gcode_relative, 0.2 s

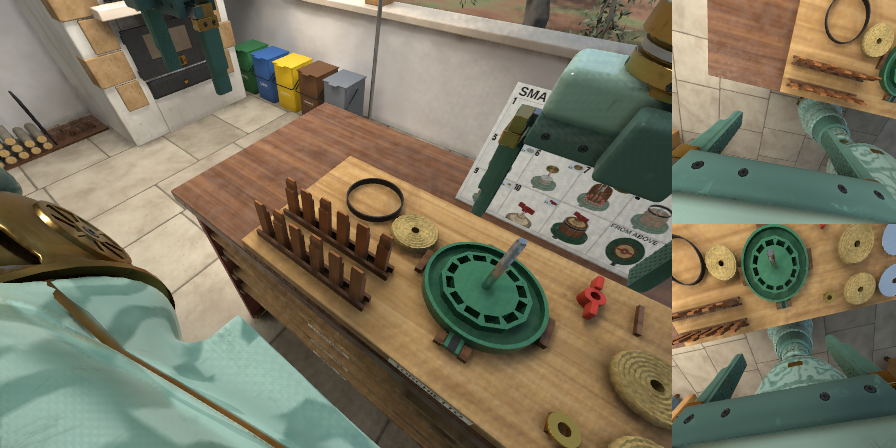R 348 1 369, 0 0 -100, 0 -100 0, 110. L 321 462 391, 0 0 -100, 0 -100 0, 110. Base. Head 39 49. Camera 119 49 551, 51 41 -76, 63 -78 0

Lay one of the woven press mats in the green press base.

T2 G91 G1 X0.6 Y2.2 Z-1.7 A-0.8 B-0.6 C0.0 S110.0
